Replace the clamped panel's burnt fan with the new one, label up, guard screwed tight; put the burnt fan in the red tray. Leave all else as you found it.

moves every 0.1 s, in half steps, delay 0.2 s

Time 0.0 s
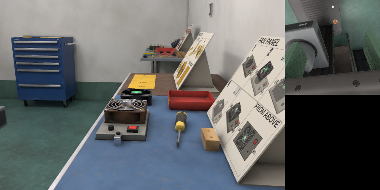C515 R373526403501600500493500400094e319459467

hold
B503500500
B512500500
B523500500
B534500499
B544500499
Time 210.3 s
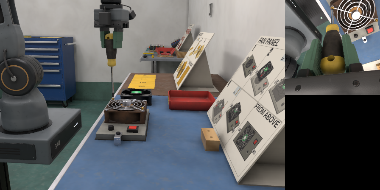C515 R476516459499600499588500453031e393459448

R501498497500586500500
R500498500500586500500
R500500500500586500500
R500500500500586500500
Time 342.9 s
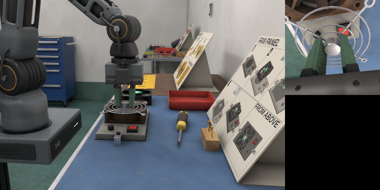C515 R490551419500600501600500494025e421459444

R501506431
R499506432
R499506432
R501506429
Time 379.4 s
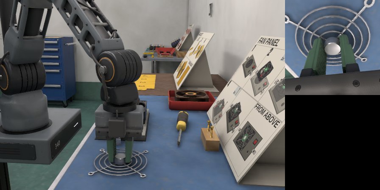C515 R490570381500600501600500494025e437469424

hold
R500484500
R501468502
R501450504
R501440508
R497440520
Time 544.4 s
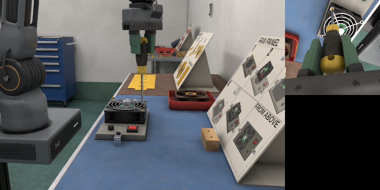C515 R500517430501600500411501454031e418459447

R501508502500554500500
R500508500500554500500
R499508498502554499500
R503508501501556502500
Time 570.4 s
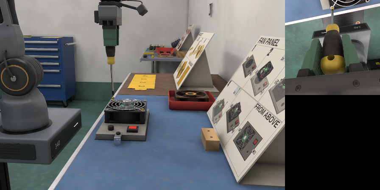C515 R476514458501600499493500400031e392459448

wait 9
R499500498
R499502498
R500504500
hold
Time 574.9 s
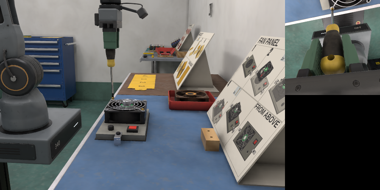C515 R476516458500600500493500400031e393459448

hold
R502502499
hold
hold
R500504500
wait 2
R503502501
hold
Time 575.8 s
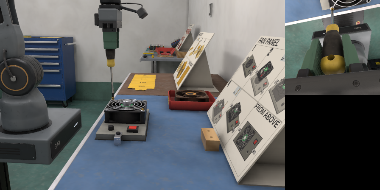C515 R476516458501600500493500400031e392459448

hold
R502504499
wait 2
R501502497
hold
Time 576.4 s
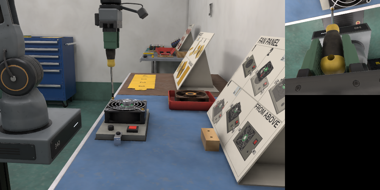C515 R477516458500600499493499400031e393459448

hold
R502504499
hold
hold
R500502500
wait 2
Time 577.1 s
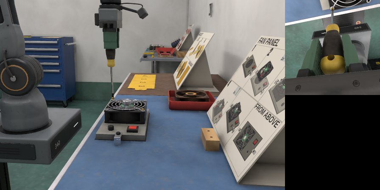C515 R477516458500600500493500400031e393459448

R502504499
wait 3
R500498500500500500500
R500496500
R500494500
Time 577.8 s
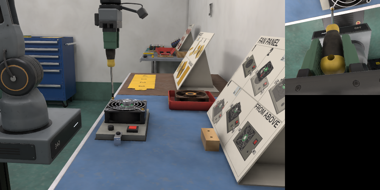C515 R476516458500600500493500400031e393459448

hold
R500496500
hold
hold
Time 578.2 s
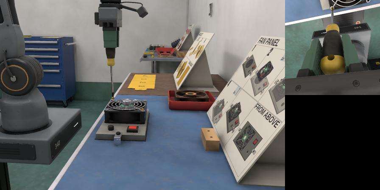C515 R476515458500600500493500400031e392459448

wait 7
R500500500
R500502500
R500504500
R500506500
hold
R500504500
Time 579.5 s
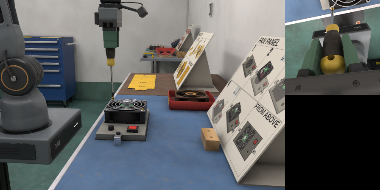C515 R476515458500600500493500400031e392459448

R500504500
R500506500
R500500500
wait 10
R500502500
hold
hold
R500504500500504500500
R500504500500510500500
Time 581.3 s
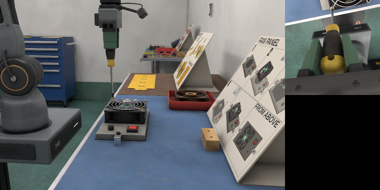C515 R476516458501600500493500400031e392459448

R500504500500514500500
R500502500500516500500
R500502500500516500500
R500502500500516500500
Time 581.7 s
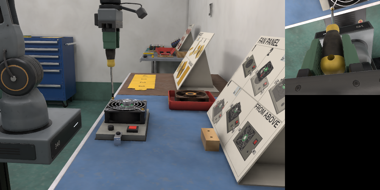C515 R476516458501600500485500401031e392459448

R500502500500518500500
R500502500500518500500
R500504500500516500500
R500504500500516500500
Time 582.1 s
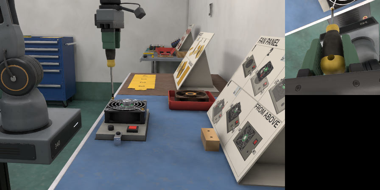C515 R476516458501600499472500404031e392459448

R500502500500516500500
R500502500500516500500
R500504500500516500500
R500502500500516500500
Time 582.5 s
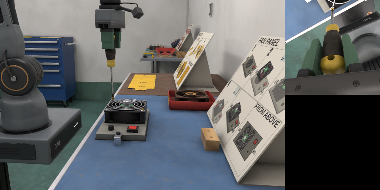C515 R476516458501600499461500408031e392459448

R500502500500516500500
R500504500500516500500
R500504500500516500500
R504502499501518502500
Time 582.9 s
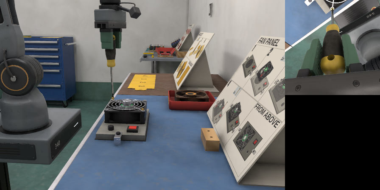C515 R476516458501600499450500413031e392459448

R504502499501518502500
R500502500500516500500
R498504501499516498500
R500504500500516500500
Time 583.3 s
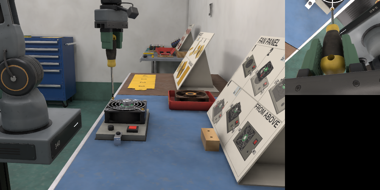C515 R476516458500600500440500420031e393459448

R500502500500516500500
R500502500500516500500
R500504500500516500500
R500504500500518500500
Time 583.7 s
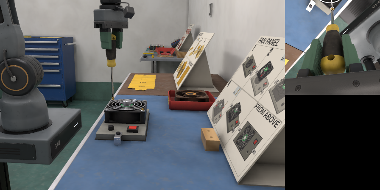C515 R476516458500600499431500428031e393459448

R500502500500518500500
R500502500500516500500
R500500500500494500500
hold
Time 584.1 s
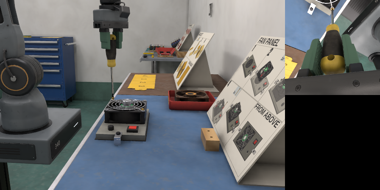C515 R476516458500600499422500437031e392459448

hold
hold
hold
hold
R500502500
hold
R500504500
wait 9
R500506500
hold
R500508500
R500508500500506500500
R500508500500520500500
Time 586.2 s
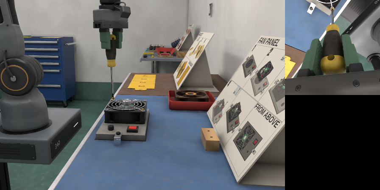C515 R476516458501600499425500434031e392459448

R502506499501530502500
R502506499501532502500
R500508500500532500500
R500508500500532500500
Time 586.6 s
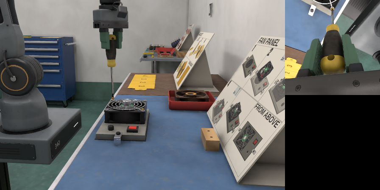C515 R476516458500600499418500443031e392459448

R500506500500532500500
R500508500500532500500
R500508500500532500500
R500506500500534500500
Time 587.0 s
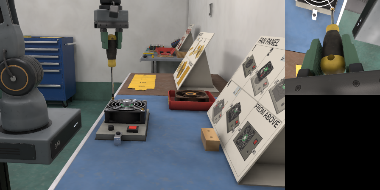C515 R476516458500600499407500464031e393459448

R500506500500534500500
R500508500500532500500
R500508500500532500500
R502506499501532502500
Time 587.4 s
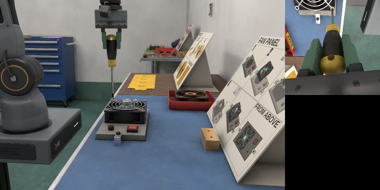C515 R476516458500600499401500488031e392459448

R500506500500532500500
R500508500500532500500
R500508500500532500500
R502508499501534502500
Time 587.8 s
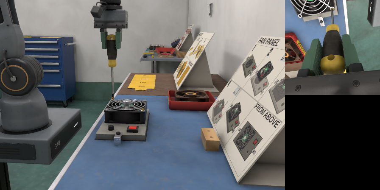C515 R476516458500600499401500511031e392459448

R502506499501534502500
R498506501500532500500
R498508501500532500500
R498508501500534500500
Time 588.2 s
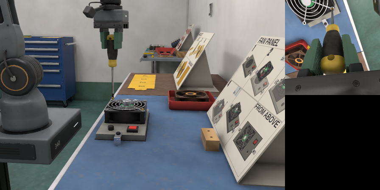C515 R476516458500600500406500534031e393459448

R502508499501534502500
R502506499501532502500
R498502501500522500500
R498498501500506500500
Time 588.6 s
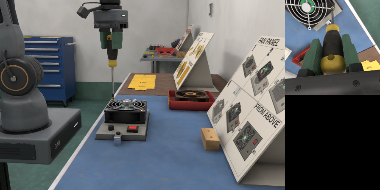C515 R476516458500600500417500556031e392459448

R498496501500496500500
R502498499501492502500
R502498499501492502500
R502496499
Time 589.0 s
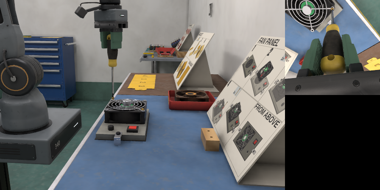C515 R476516458500600499422500562031e392459448

hold
R499496498
R500496500
hold
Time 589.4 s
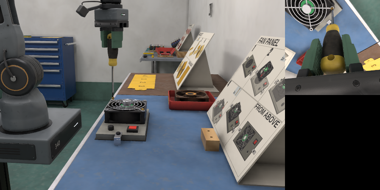C515 R476515458499600500419500559031e393459448

hold
hold
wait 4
R498498501499480498500
R496498501499446498500
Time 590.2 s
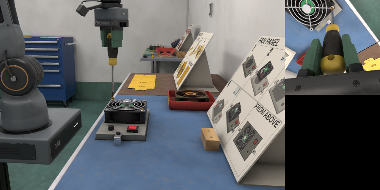C515 R476515458499600500419500559031e393459448

R498498501500424500500
R504500499501416502500
R499500498500414500500
R500500500500414500500
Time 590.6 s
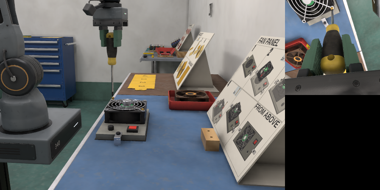C515 R476515458500600499402500522031e392459448

R500500500500414500500
R500500500500414500500
R499500498500414500500
R499498498500414500500
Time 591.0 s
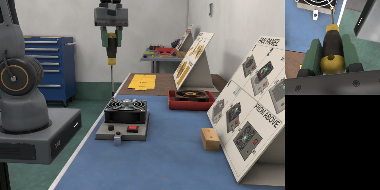C515 R476515458500600500409500459031e392459448

R502500499500416500500
R500500500500416500500
R500500500500414500500
R501500502498414501500
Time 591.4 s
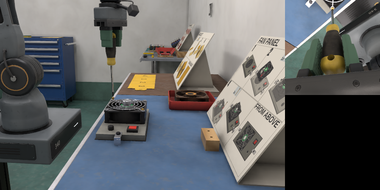C515 R476515458501600500451500413031e392459448

R501500502498414501500
R500500500500412500500
R500500500500414500500
R499500498500414500500
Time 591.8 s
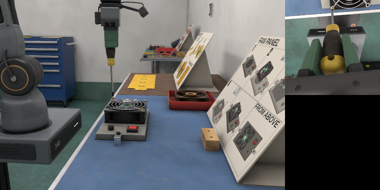C515 R477515458500600500513499401031e393459448

R499500498500414500500
R499498498500414500500
R500498500500432500500
R500500500500468500500
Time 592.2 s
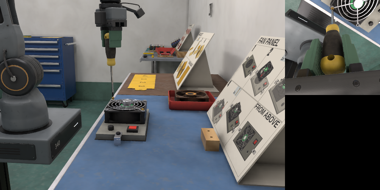C515 R476515458501600500570500429031e392459448

hold
hold
R500498500500500500500
hold
hold
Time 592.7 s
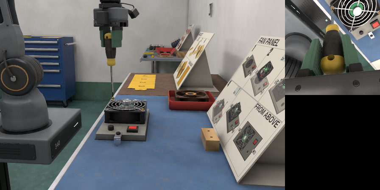C515 R476515458500600500584500446031e392459448

hold
R500502500
R500504500
R500504500
R502504499
R502504499
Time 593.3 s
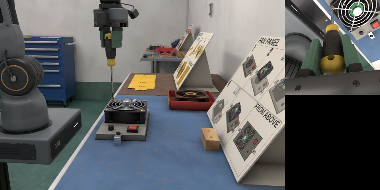C515 R476516458501600500584500446031e392459448

R500504500
R500504500
hold
R500504500
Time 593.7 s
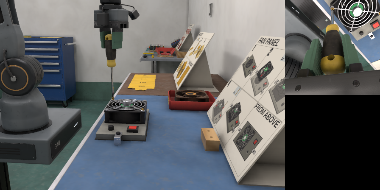C515 R476516458500600500584500446031e392459448

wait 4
R500506500
hold
hold
R500508500500512500500
R501508502500532500500
R501506502500548500500
R501504502500554500500
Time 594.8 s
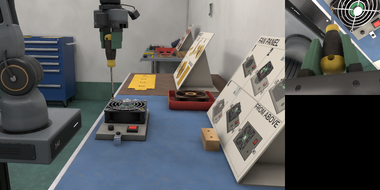C515 R476516458501600500581500441031e392459448

R501506502500554500500
R499506498502554499500
R499506498502554499500
R500506500500554500500
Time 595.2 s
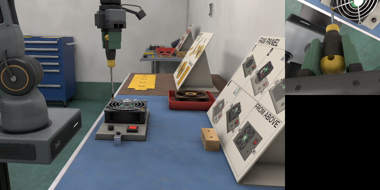C515 R476516459501600499552499415031e393459448

R500508500500556500500
R502508499501554502500
R500506500500554500500
R500506500500556500500
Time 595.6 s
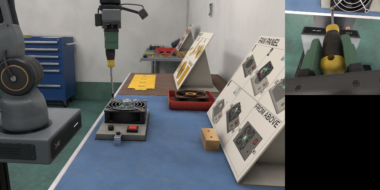C515 R476516458501600500515500401031e392459448

R500508500500556500500
R500506500500554500500
R500508500500554500500
R500506500500554500500
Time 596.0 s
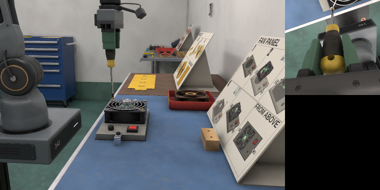C515 R476516458501600500475500403031e392459448

R500506500500554500500
R500508500500554500500
R500508500500556500500
R502506499501556502500
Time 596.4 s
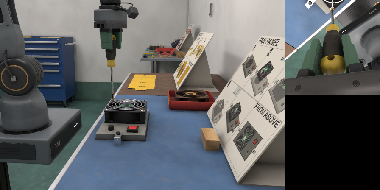C515 R476516458501600499439500421031e392459448

R502506499501554502500
R500508500500554500500
R500508500500554500500
R500506500500554500500
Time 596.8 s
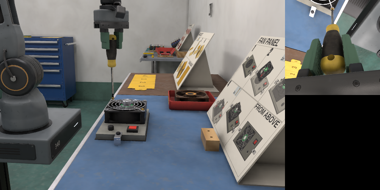C515 R476516458500600500413500451031e393459448

R500506500500556500500
R500508500500556500500
R500508500500554500500
R500506500500554500500
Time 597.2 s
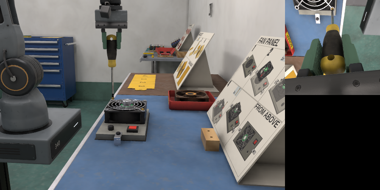C515 R476516458500600499401500489031e393459448

R500506500500554500500
R500508500500556500500
R500508500500556500500
R500506500500554500500
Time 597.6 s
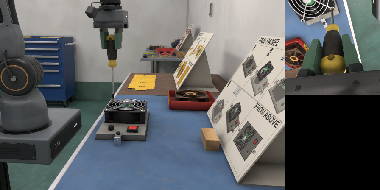C515 R476516458500600500404500528031e392459448

R500502500500540500500
R500498500500516500500
R500496500500498500500
R500496500500490500500
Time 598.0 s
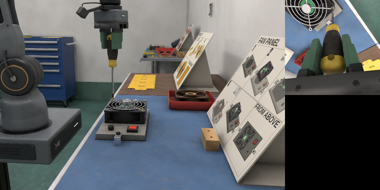C515 R476516458500600500418500558031e392459448

R500498500500492500500
R500496500
hold
R500494500
